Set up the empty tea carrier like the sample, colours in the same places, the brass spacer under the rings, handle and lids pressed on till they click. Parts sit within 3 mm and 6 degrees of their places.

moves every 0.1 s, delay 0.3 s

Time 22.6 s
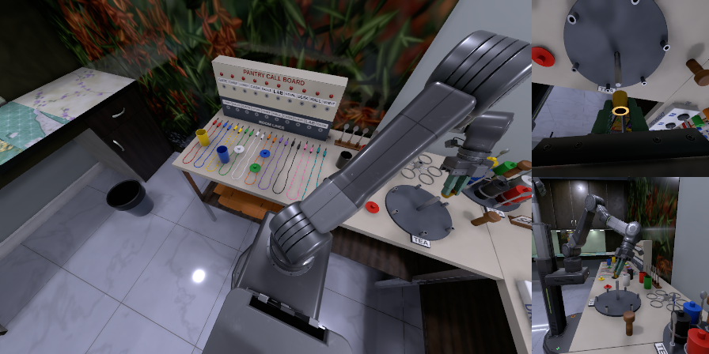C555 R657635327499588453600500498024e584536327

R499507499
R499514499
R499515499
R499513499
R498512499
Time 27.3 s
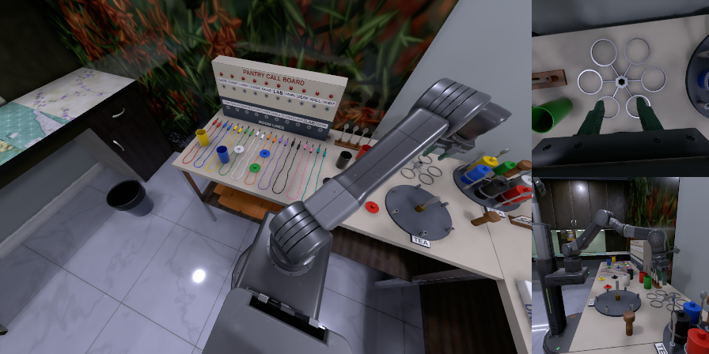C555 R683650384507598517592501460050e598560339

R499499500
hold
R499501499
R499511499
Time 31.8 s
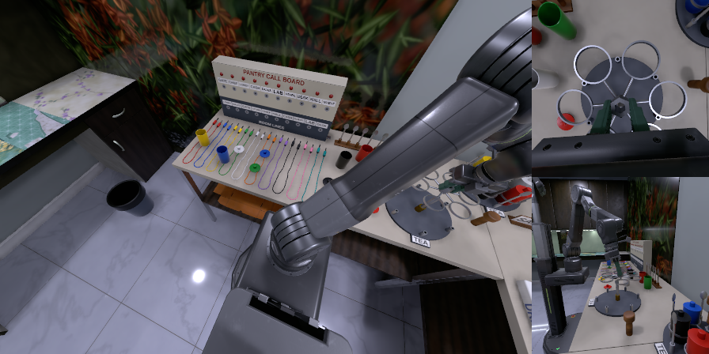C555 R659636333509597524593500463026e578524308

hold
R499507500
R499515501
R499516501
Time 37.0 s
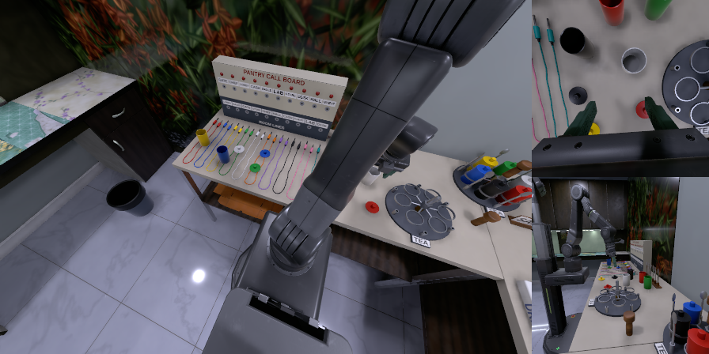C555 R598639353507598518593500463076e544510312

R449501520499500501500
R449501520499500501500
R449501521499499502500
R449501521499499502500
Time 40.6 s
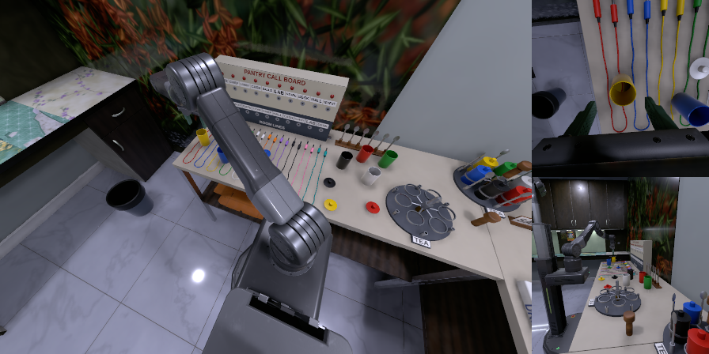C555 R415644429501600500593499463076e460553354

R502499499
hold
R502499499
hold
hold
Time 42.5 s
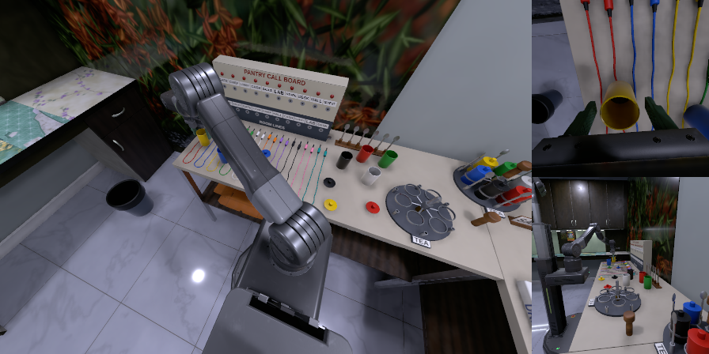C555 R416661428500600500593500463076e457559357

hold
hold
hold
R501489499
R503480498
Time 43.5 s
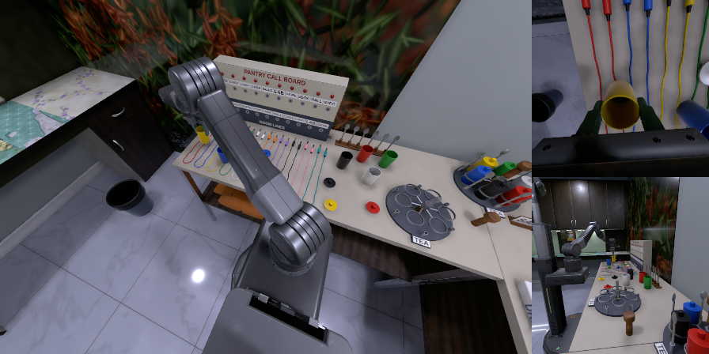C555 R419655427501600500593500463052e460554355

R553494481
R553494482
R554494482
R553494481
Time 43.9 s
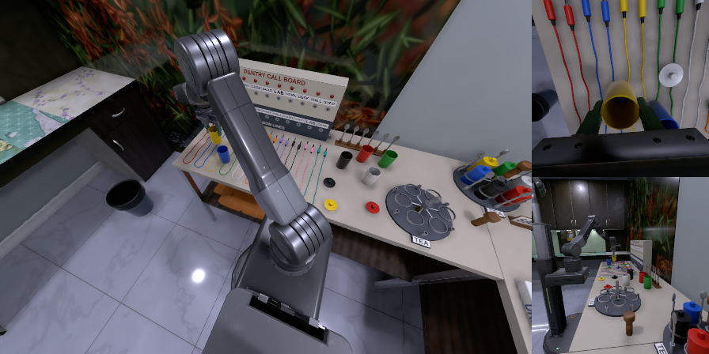C555 R438651421500600500593500463052e471540351

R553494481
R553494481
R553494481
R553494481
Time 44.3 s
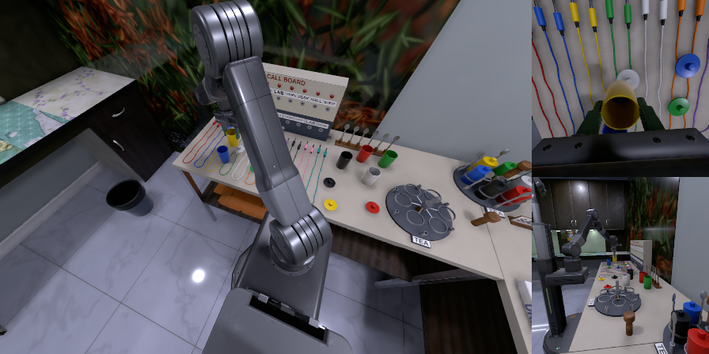C555 R461648413500600500593500463052e483529346

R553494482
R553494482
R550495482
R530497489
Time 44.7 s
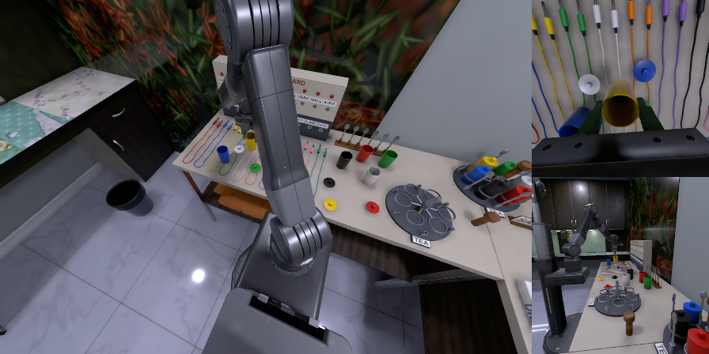C555 R484646405500600500593500463051e495522341

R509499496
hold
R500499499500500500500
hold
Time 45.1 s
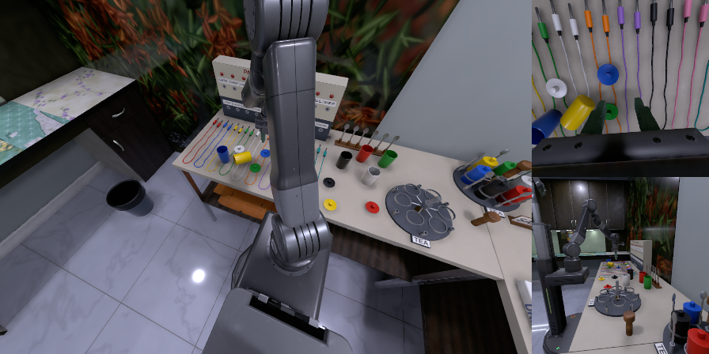C555 R502644399500600500593500463044e504517336

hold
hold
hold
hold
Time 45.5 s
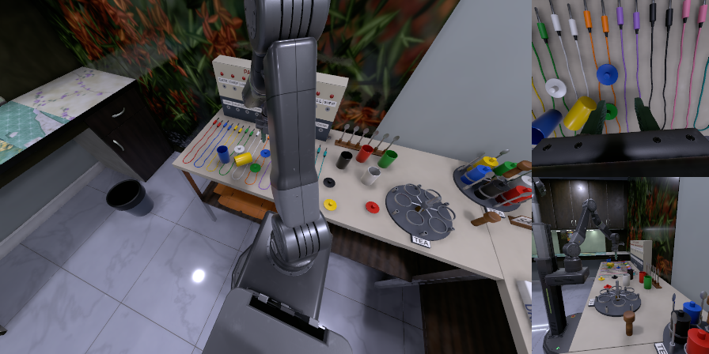C555 R503644399500600500593500463044e505517336

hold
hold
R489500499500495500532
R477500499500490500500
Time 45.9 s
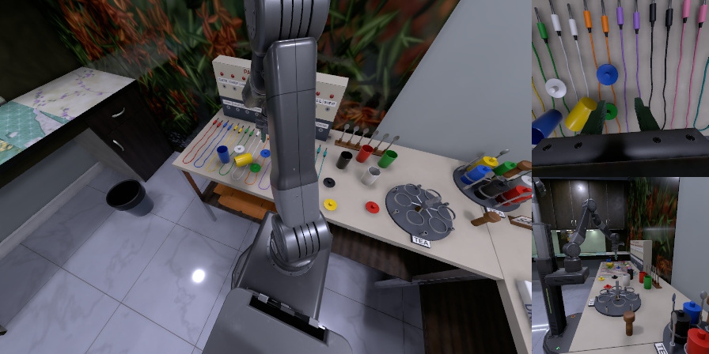C555 R503644399500600500593500463044e505517336

R467499499500485500500
R461499499500482500500
R458499498500481500500
R458499498500481501500
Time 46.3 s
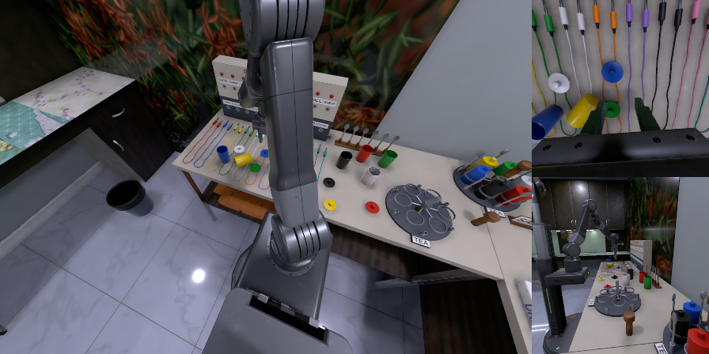C555 R498645399500600500595500470054e502517336

R459499499500481501500
R459499499500481500500
R458499498500482500500
R458499498500482501500
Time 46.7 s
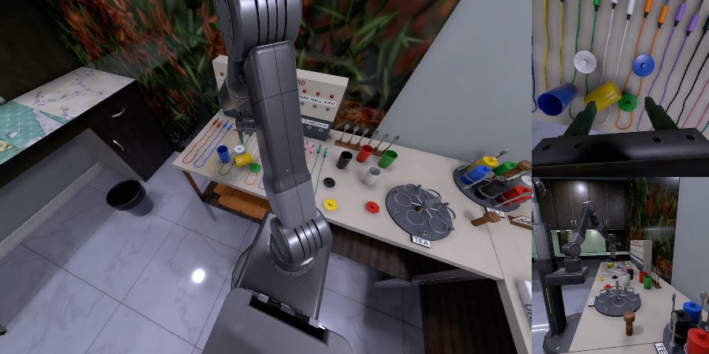C555 R480644398500600500600500498076e494519336

R459499499500481501500
R461499499500482501500
R469500498500486500500
R478499499500490500500
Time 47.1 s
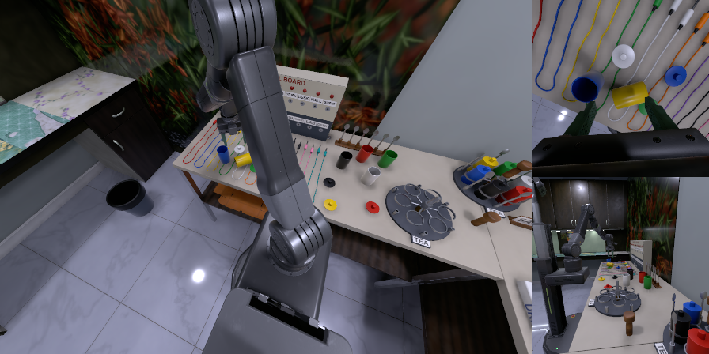C555 R462644398500600500597500526076e486522335

R489499499500495501500
hold
hold
hold
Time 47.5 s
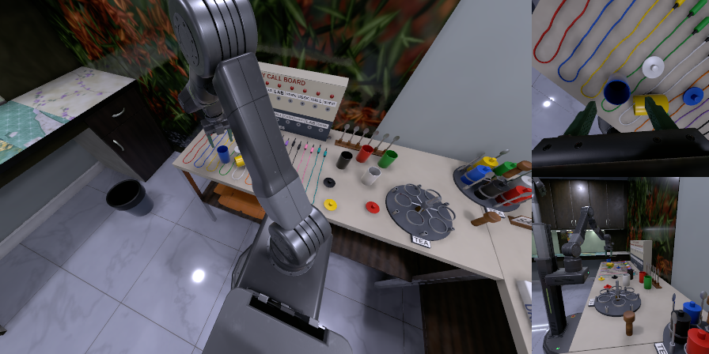C555 R448644398501600500589500546076e479525336

R501509500
R502520500
R502530500
R501533499
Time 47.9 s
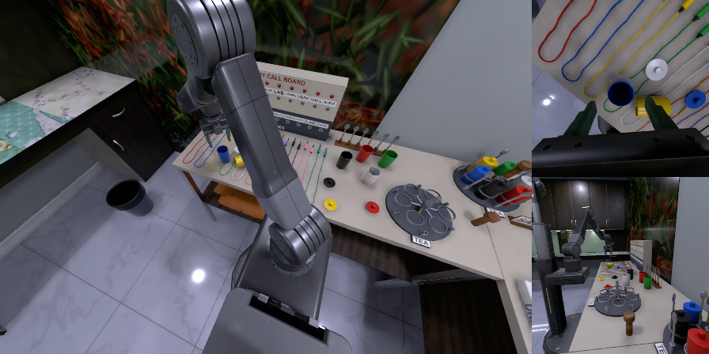C555 R447644398500600500588500547076e479525335

R500528499
R500519499
R501509499
hold
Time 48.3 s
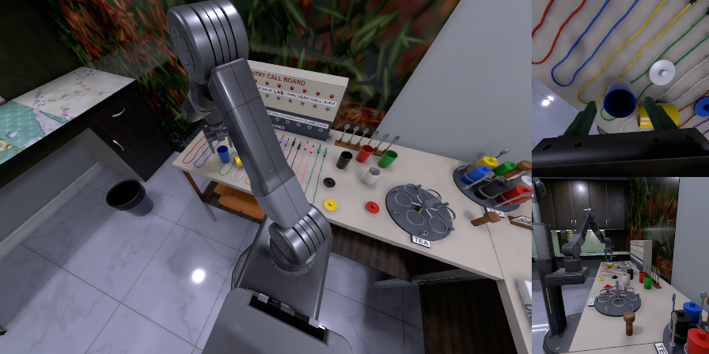C555 R447654398500600500588500547076e475530341

hold
R501499500500500500468
hold
hold
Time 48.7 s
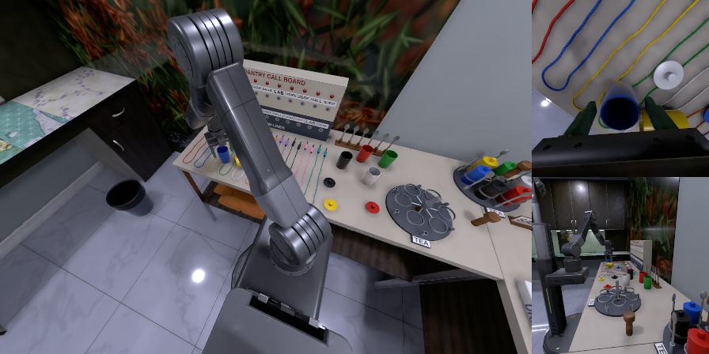C555 R447661398500600500588501547076e473533343

hold
hold
hold
hold
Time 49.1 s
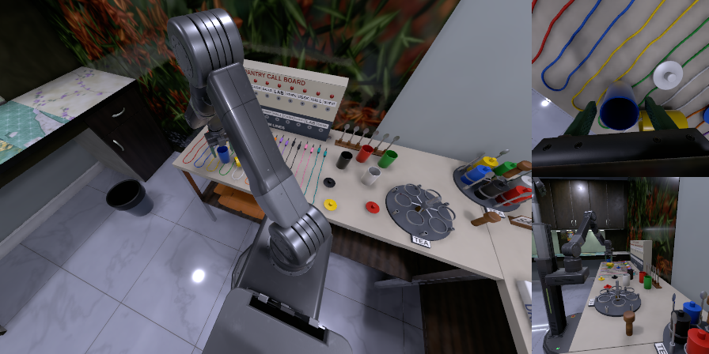C555 R447661398500600500588500547068e473533343

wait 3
R500489499
R501478499
R506469497501501500500
R513465495500502500500
R524468492500503500500
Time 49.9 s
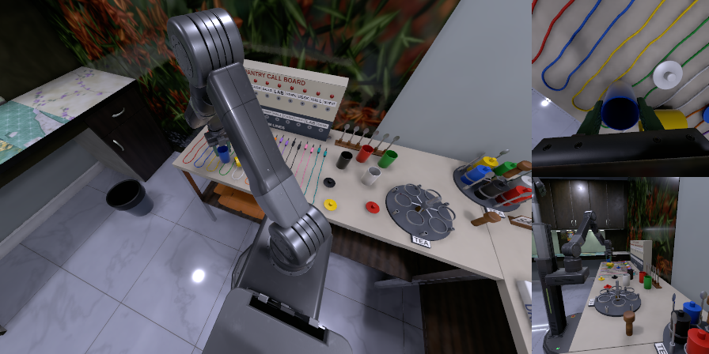C555 R447660398500600500588500547051e473532342

R534477489500503500500
R543487486500504500500
R549493483500504499500
R551496482500504499500
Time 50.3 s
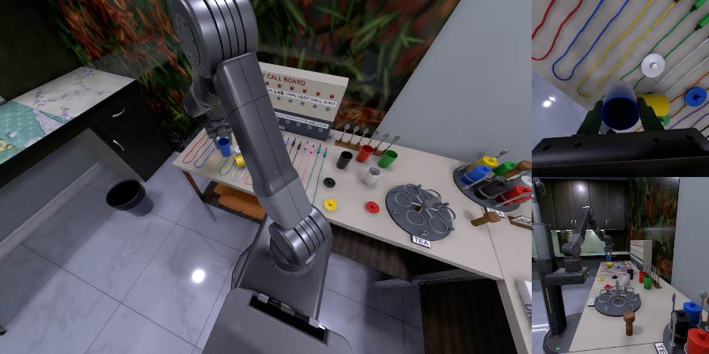C555 R453646396500600500589500545051e481524335

R551497483500504500500
R552497483500504500500
R552497483500504499500
R552496483500503499500
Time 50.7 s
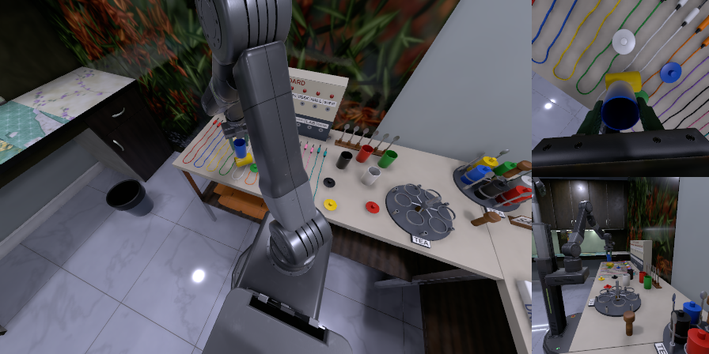C555 R473643390500600500592500540051e492516329

R552496483500503500500
R552497482500504500500
R552497482500504499500
R552497483500504499500
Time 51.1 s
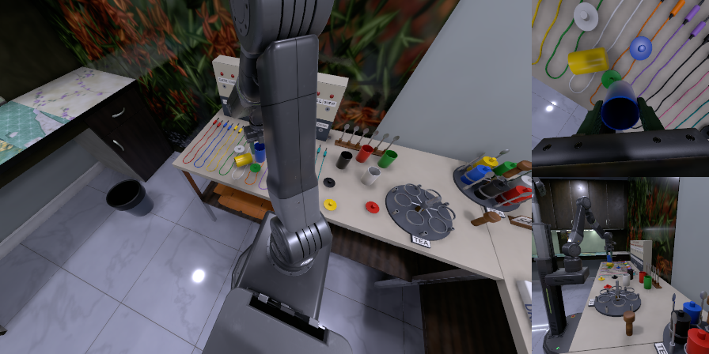C555 R495641383500600500594500534051e503512324

R551497483500504499500
R551497483499504499500
R552497483499504500500
R552497484500504500500
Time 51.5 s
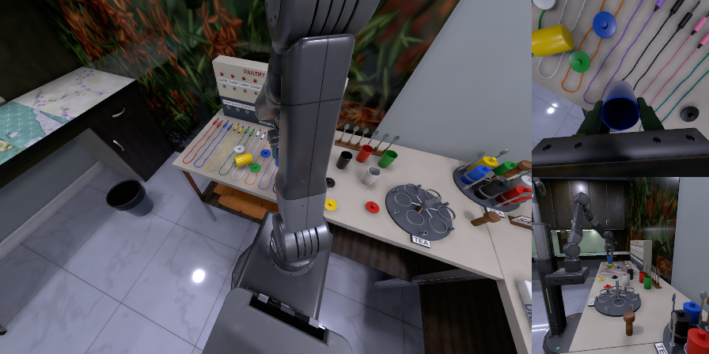C555 R517640375499600500596501529051e513509318

R552497484500504499500
R552497483500504499500
R552497483500503499500
R552496483500503499500
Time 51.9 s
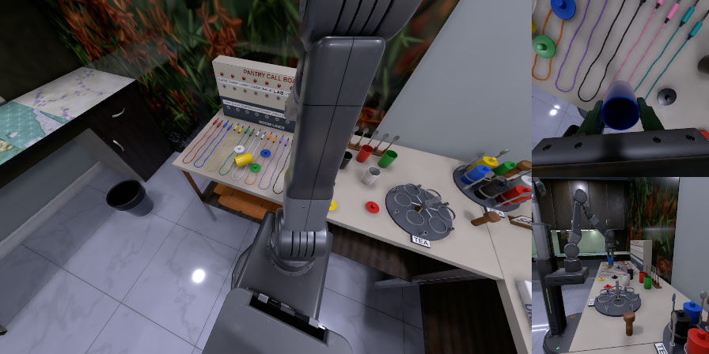C555 R539639368499600500597501523051e521508314

R552497484499504499500
R552497484499504499500
R552497484500504499500
R552497484500504499500
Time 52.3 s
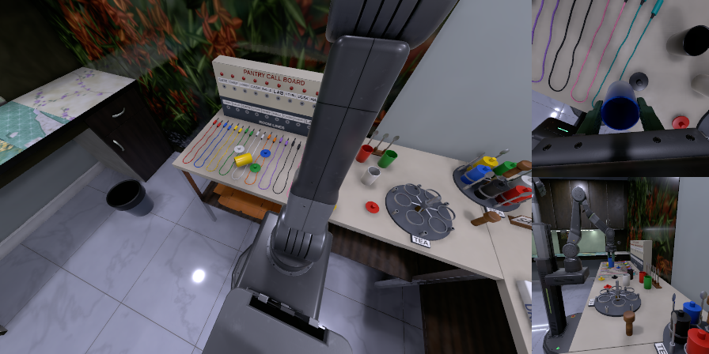C555 R562638360499600500598501518051e528507313

R553497484500504499500
R553497483500504499500
R552497483499504499500
R552497484499504500500
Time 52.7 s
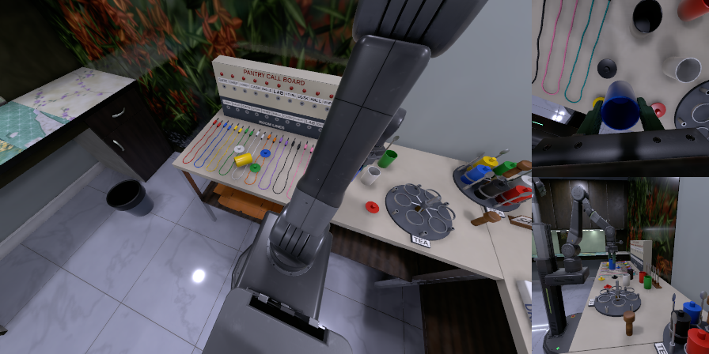C555 R584637353499600500599501511051e538509314

R552497485500503500500
R552497484500503499500
R551497483500504499500
R548497484500504499500
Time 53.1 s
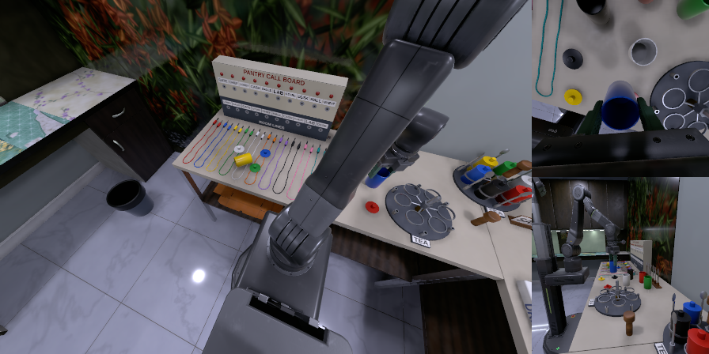C555 R606636346499600500600501505051e549512315

R543497485500503499500
R533497489499503499500
R521498493
R509498497
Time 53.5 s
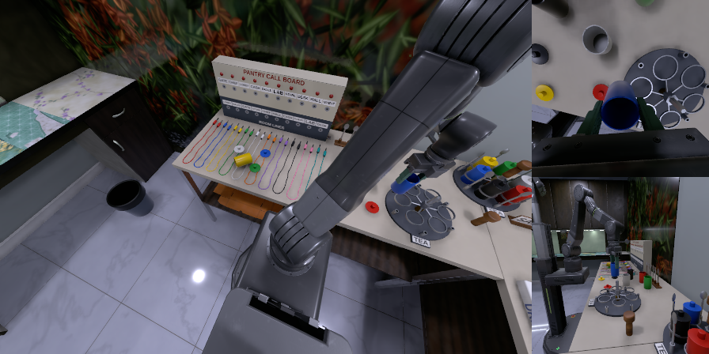C555 R628635339499600501600501500051e562517315

hold
hold
hold
hold
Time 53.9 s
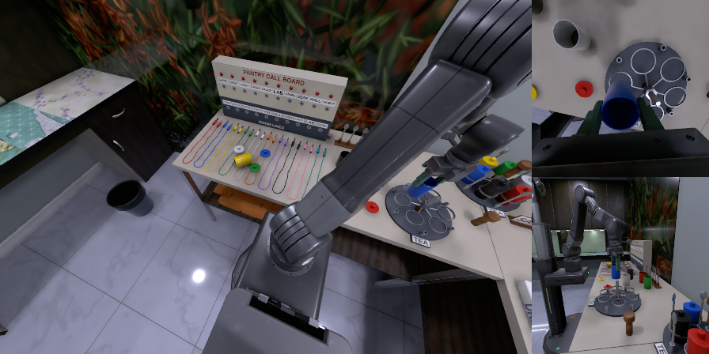C555 R639634335500600500600500497051e568520315

hold
R497499500
hold
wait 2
R499509500
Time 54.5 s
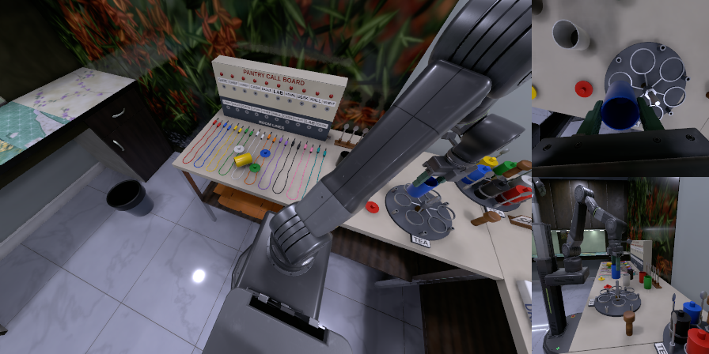C555 R639634336500600500600500497051e568520315

R499519500
R499527500
R499531500
R499528500
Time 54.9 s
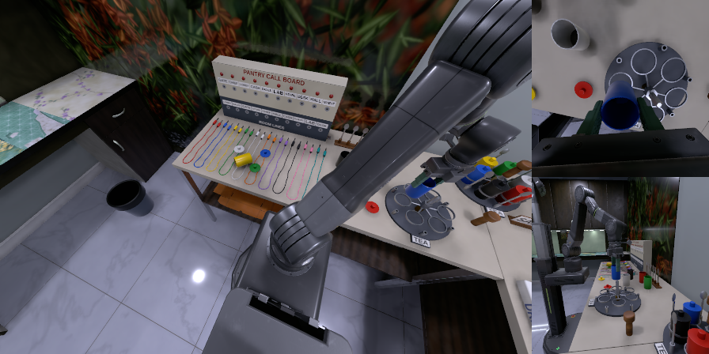C555 R639637336500600500600500497051e569520315

R499522500
R499520499
R499521499
R499517499
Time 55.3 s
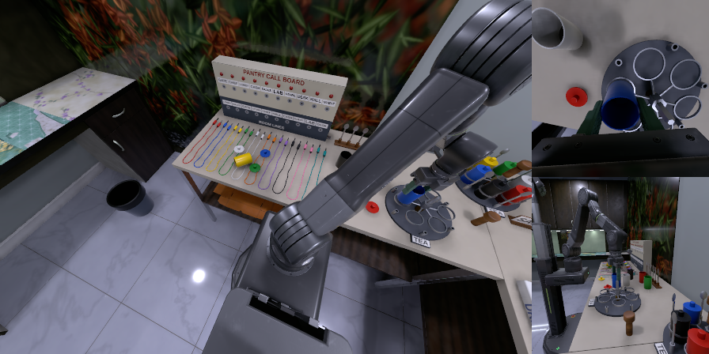C555 R639650336500600500600500497051e575525319

R498511500
R498505500
hold
hold
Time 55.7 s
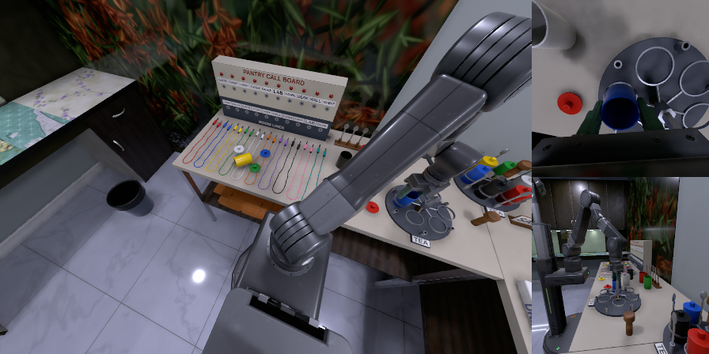C555 R639658336500600500600500497051e579529321

R499499500
hold
hold
hold
R499499499500500500513
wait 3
R499499500
hold
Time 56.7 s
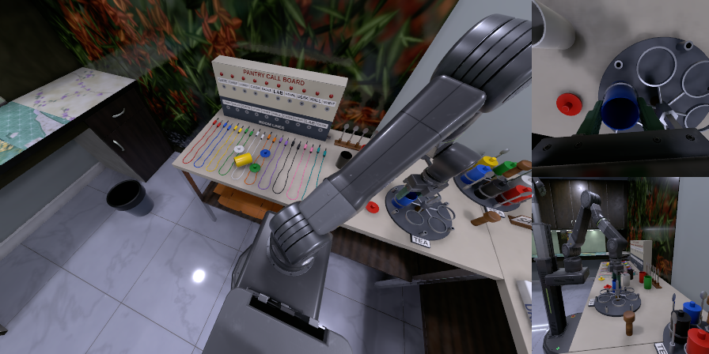C555 R639659336500600500600500497051e580530322

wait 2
R499490499
R499479499501500500500
R498466500502502500500
R495460503502503500514
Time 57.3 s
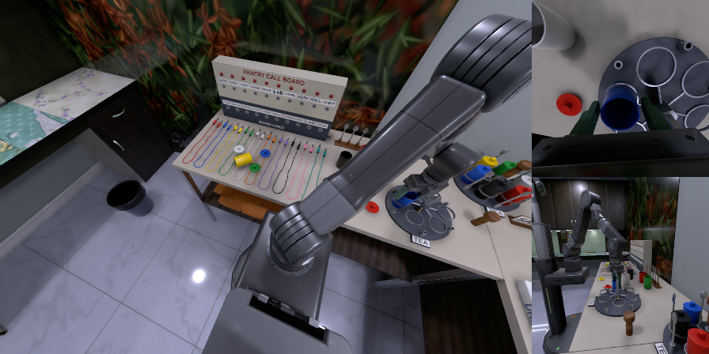C555 R639659336500600500600500497064e580530322

R488462508503504500500
R479469513505506500500
R468479519506507499500
R460489525506507499500
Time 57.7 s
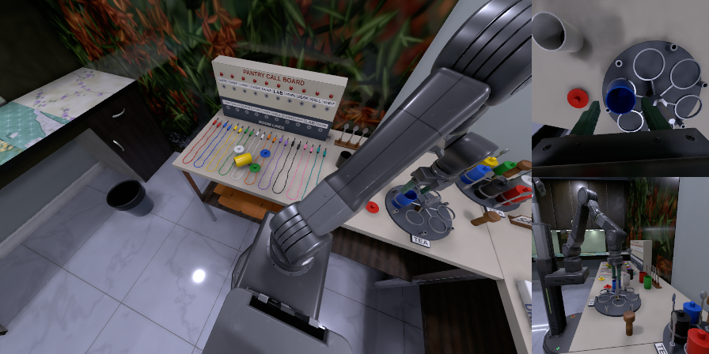C555 R638646336500600502600500495064e573524318

R456495528506508499500
R455498529506509499500
R453500529507508499500
R453500529507508499500
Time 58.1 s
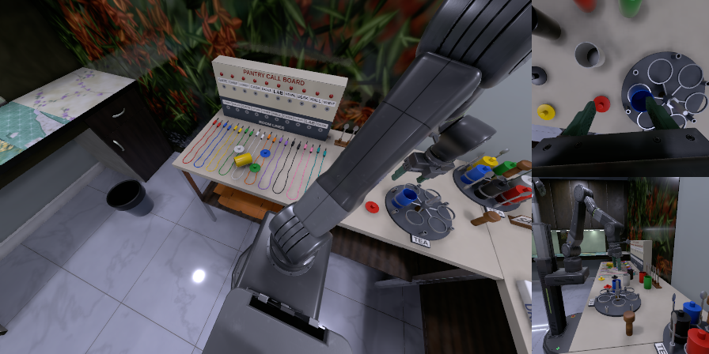C555 R628637343501600509599500487078e560516315

R453499529507508499500
R454499529507508498500
R454499530507508498500
R454500530506508498500
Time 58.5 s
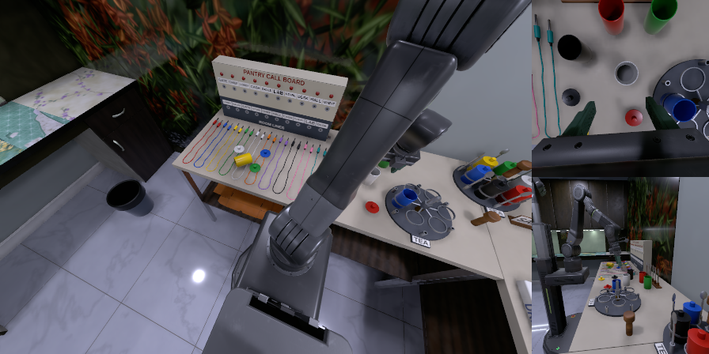C555 R606636357505598519596500473078e547512315

R454500529506508498500
R455499528507508498500
R457499527506508497500
R458499526506508497500
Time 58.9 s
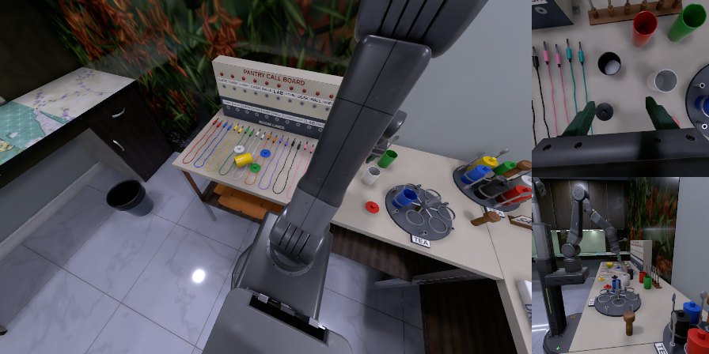C555 R589636369511596526593500462078e536509315

R459500524506508497500
R460500522505507498500
R459500522505507498500
R457500522506507497500
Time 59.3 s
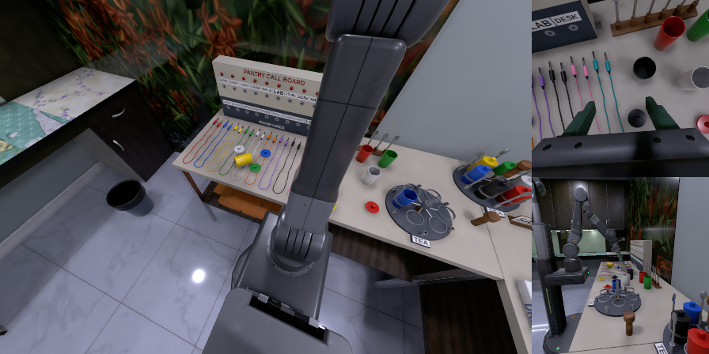C555 R568636382520592533586499450078e527508316

R455500522506507496500
R454500522506508496500
R453500521506508496500
R451500518505508496500
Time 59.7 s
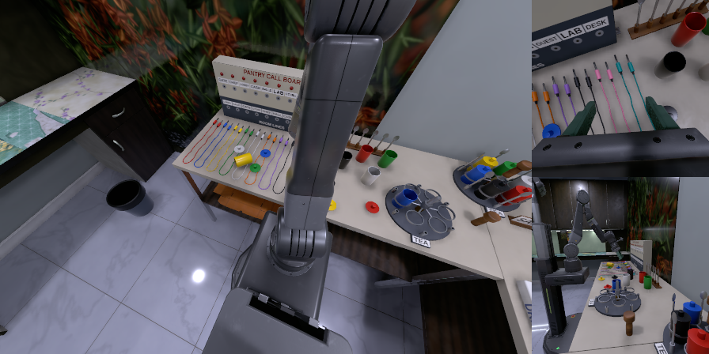C555 R550636392528589537580500440078e521509321

R450499515505509496500
R450499512505509496500
R452500508504508496500
R453501503504507495500
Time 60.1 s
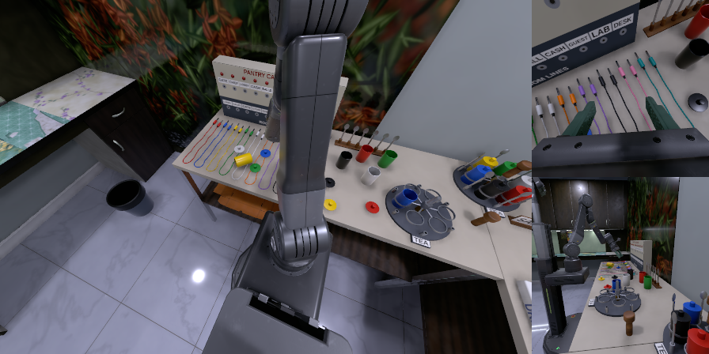C555 R529636401538583540572500431078e511512327

R455501498504507495500
R459500493503507496500
R460500489503507496500
R457501484503507495500
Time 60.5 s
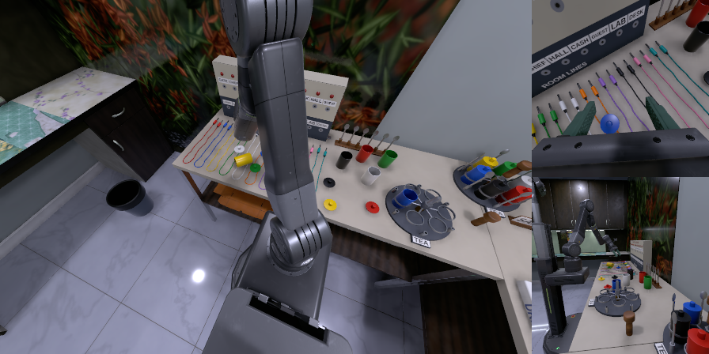C555 R507636405549578539563500422078e496517332

R454502482503507495500
R456505482503508495500
R462511483503508495500
R471521487503507496500
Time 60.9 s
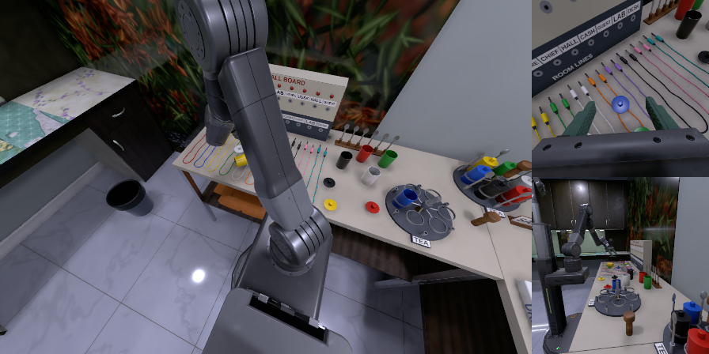C555 R488637400559572537554500416078e481522332

R481526491502505496500
R491523495501504497500
R498516498501503498500
R501508500
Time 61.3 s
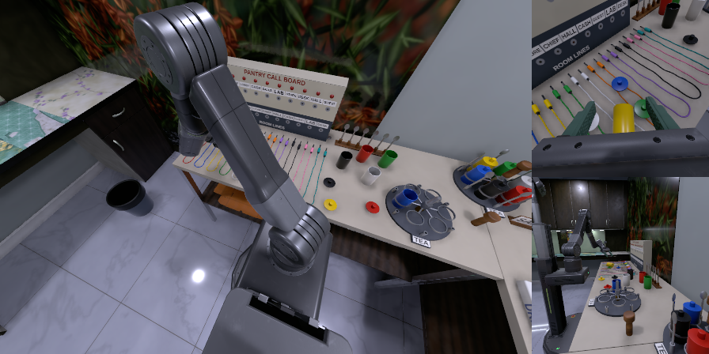C555 R472642394568565533544500410078e465530332

hold
hold
hold
hold
